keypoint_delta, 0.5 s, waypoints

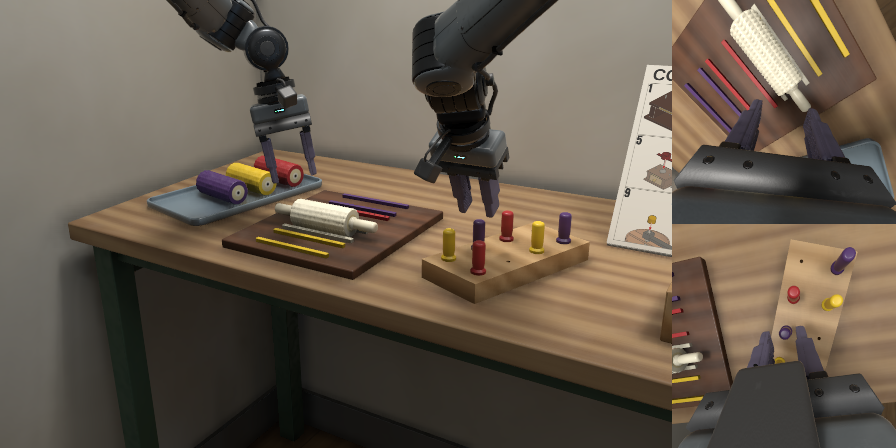R 196 353 1009, 23 90 36, 83 0 -55, 31. L -85 353 1204, 17 98 -10, -98 16 -13, 54. Base. Camera 459, -1 35 94, 100 3 0

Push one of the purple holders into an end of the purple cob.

R500500500 L464501544483490601435520470 B500500500
